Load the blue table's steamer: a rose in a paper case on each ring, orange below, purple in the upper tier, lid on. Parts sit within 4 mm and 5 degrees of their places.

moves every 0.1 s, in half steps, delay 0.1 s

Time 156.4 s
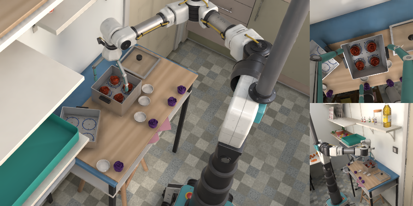C552 R480866566500600500597500524168t500428699i587550695m414550695e567784597

R498492494500506500500i506504498m494504498
R494482489500520500500i507504497m493504497
R486478480500532500500i507504497m493504497
R478484470502540499500i506503498m494503498e475494484
R471490464502544499500i504502499m496502499e466494479
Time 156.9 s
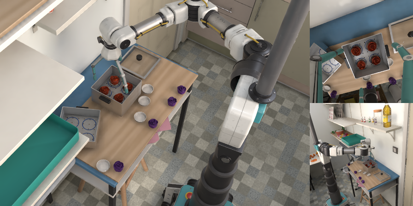C552 R479864565500600500599500516175t500428699i597556692m403556692e566784596

R468494461500546500500
R468496461500548500500
R468496461500548500500
R468496461500548500500
R467496459500546500500
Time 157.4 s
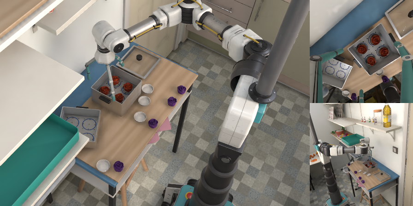C552 R473863558500600500598500483175t500428699i601559691m399558691e558784591

R468496461500546500500
R470496460500546500500
R470498460500548500500
R470504460500548500500
R471510462500548500500
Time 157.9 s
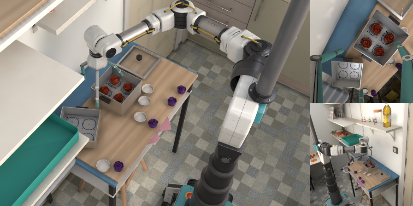C552 R466863550500600500587499451175t500428699i601559691m399558691e551785585

R471518464500546500500
R473524468503546501500
R475526469503546501500
R475528469501546502500e473512468
R475528469500546500500e476514466
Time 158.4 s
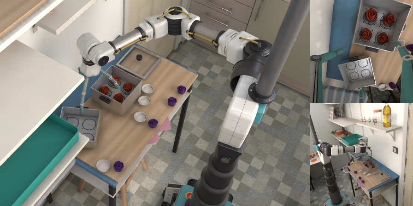C552 R459868542500600500563500422175t500428699i601559691m399558691e544789576

R475530469500546500500e476516464
R475530469500548500500
R475530469501548502500
R477528468501548502500
R477528468501546502500
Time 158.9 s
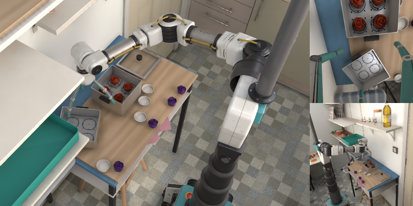C552 R454874537501600500536499407175t500428699i601559691m399558691e539792570

R477530468500546500500
R476530471500544500500
R479526472500542500500
R483520479500532500500
R492512486501520502500
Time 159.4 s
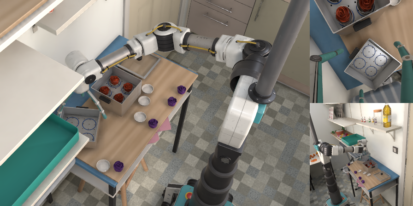C552 R449880531501600500503499400175t500428699i601559691m399558691e535796561

R497504493
hold
hold
R501498497500500500500
hold
hold
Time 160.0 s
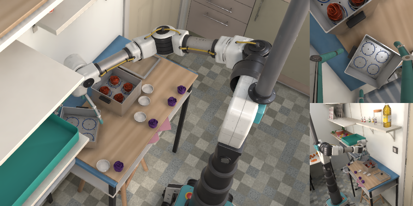C552 R448882529500600500495500400175t500428699i601559691m399558691e534797559

R501510497
R500524496
R500544496
R500552496
R503550497
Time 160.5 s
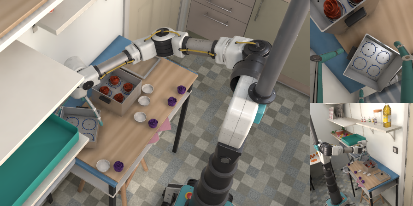C552 R447887529500600499495499400175t500428699i601559691m399558691e534799558

R502538499
R502520499
hold
hold
hold
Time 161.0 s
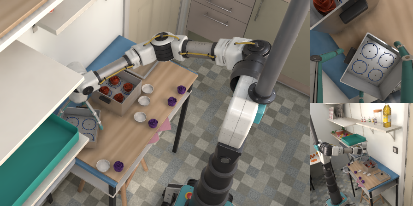C552 R448893529500600500495500400175t500428699i601559691m399558691e535803556

Ri494496503m506496503
Ri485491508m515491508
Ri485492507m515491507
Ri486493505m515492506
Ri483492507m520491508
Ri483494506m519494507
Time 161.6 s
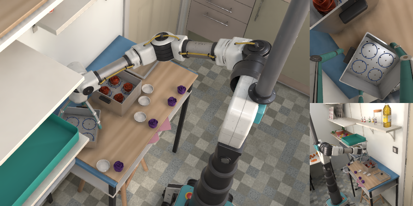C552 R448893529500600499495499400175t500428699i593552695m407551695e535803556

Ri484496506m518496507
Ri483497506m517498506
R501500497
Rm517497506
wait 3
R501498497
R501490497
R501478497502502499500e494484500
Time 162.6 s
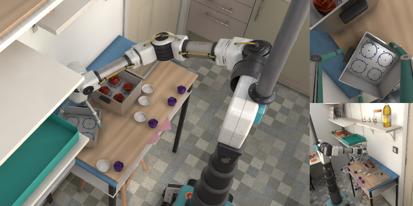C552 R448893529500600499495499400175t500428699i593550695m407550696e535803556

R501458497502504499500
R501436497500508500500
R505412502500514500500
R508390505500518500500
R518384513499520498500
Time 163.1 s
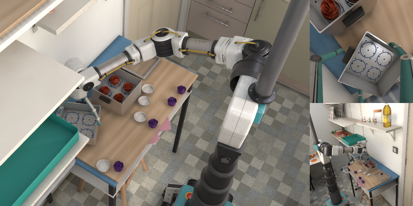C552 R448885529500600500490500400175t500428699i593549696m408549696e535799559

R526388522499520498500e518454549
R537404535497520499500e526460558
R546422547498520501500e536468566
R559444561500520500500e552480575
R572464571500520500500e562490579
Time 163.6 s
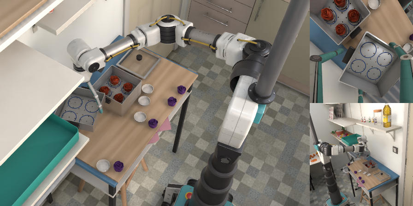C552 R453864535500600500476500403175t500428699i593549696m408549696e539790570

R583482584499522498500e577498584
R590492592497524499500e588502586
R594498597497526499500e593502582
R594502597499526498500
R594504597500524500500
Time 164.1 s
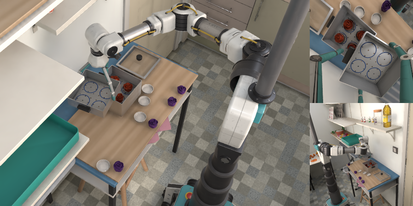C552 R470861553500600500460500408175t500428699i593549696m408549696e555789588

R591506594500520500500
R584504586500514500500
R573502573
R555502554
R539502536
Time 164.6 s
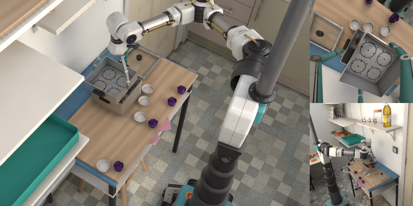C552 R488862573500600500449500414175t500428699i593549696m408549696e575789600

R522498519
hold
hold
hold
hold
